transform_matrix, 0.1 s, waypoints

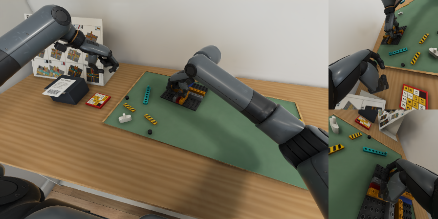R 615 81 29, -2 -5 -100, 45 89 -5, 3, tips 17 31 107, 25 57 109, 6 45 64, -14 43 56. L 574 378 126, 1 0 -100, -62 79 0, 7, tips 17 -30 107, 25 -63 109, 6 -44 75, -13 -40 67. Base. Camera 123 19 458, 66 16 -73, 24 -97 0
right matrix: -0.895 0.445 -0.019 0.615 0.445 0.894 -0.049 0.081 -0.005 -0.052 -0.999 0.029; gripper: 0.003; thumb: 0.017 0.031 0.107; index: 0.025 0.057 0.109; middle: 0.006 0.045 0.064; ring: -0.014 0.043 0.056
left matrix: -0.788 -0.616 0.010 0.574 -0.616 0.788 0.002 0.378 -0.009 -0.005 -1.000 0.126; gripper: 0.007; thumb: 0.017 -0.030 0.107; index: 0.025 -0.063 0.109; middle: 0.006 -0.044 0.075; ring: -0.013 -0.040 0.067
base: 0.000 0.000 0.000

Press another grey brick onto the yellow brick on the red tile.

right matrix: -0.895 0.444 -0.027 0.615 0.445 0.894 -0.049 0.079 0.002 -0.056 -0.998 0.016; gripper: 0.001; thumb: 0.020 0.049 0.099; index: 0.024 0.041 0.099; middle: 0.006 0.045 0.063; ring: -0.013 0.042 0.057
left matrix: -0.788 -0.616 0.005 0.577 -0.616 0.788 0.004 0.378 -0.006 0.000 -1.000 0.124; gripper: 0.008; index: 0.025 -0.062 0.109; middle: 0.006 -0.044 0.074
